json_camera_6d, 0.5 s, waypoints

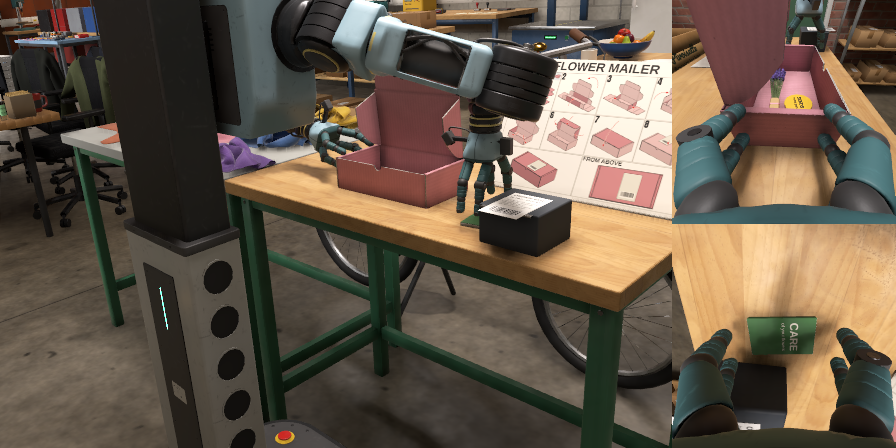R 289 -50 1270, 7 94 34, 63 -31 71, 109, tips 18 -62 131, 19 63 131, -19 63 131, -19 -63 131. L 43 -171 1590, 70 49 -51, -69 30 -66, 81, tips 20 49 131, 19 -48 131, -19 -48 132, -19 48 132. Base. Camera 1282, -7 -93 -35
{"right": {"position": [0.289, -0.050, 1.270], "rotation": [-0.773, -0.168, 0.612, 0.631, -0.309, 0.712], "gripper": 0.109, "thumb": [0.018, -0.062, 0.131], "index": [0.019, 0.063, 0.131], "middle": [-0.019, 0.063, 0.131], "ring": [-0.019, -0.063, 0.131]}, "left": {"position": [0.043, -0.171, 1.590], "rotation": [0.171, -0.817, -0.551, -0.692, 0.298, -0.658], "gripper": 0.081, "thumb": [0.020, 0.049, 0.131], "index": [0.019, -0.048, 0.131], "middle": [-0.019, -0.048, 0.132], "ring": [-0.019, 0.048, 0.132]}, "base": [0.000, 0.000, 0.000]}

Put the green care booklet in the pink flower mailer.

{"right": {"position": [0.290, -0.018, 1.282], "rotation": [-0.775, -0.167, 0.610, 0.628, -0.311, 0.713], "gripper": 0.094, "thumb": [0.018, -0.055, 0.132], "index": [0.019, 0.052, 0.133], "middle": [-0.019, 0.051, 0.133], "ring": [-0.019, -0.053, 0.133]}, "left": {"position": [0.044, -0.168, 1.591], "rotation": [0.177, -0.812, -0.556, -0.692, 0.299, -0.657], "gripper": 0.083, "thumb": [0.019, 0.049, 0.131], "index": [0.019, -0.049, 0.131], "middle": [-0.019, -0.048, 0.132], "ring": [-0.019, 0.048, 0.132]}, "base": [0.000, 0.000, 0.000]}
